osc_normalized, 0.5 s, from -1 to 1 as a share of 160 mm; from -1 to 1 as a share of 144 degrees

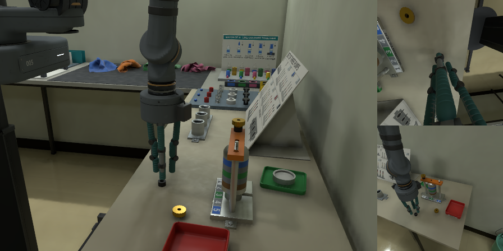R 474 -14 44, 0 0 -100, -78 -62 0, 31. Base. Camera 658 -694 429, -17 92 -36, 98 18 1

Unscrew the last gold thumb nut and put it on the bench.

[0.304, 0.342, 0.500, -0.001, 0.001, -0.205, 0.31, 0.000, 0.000, 0.000]
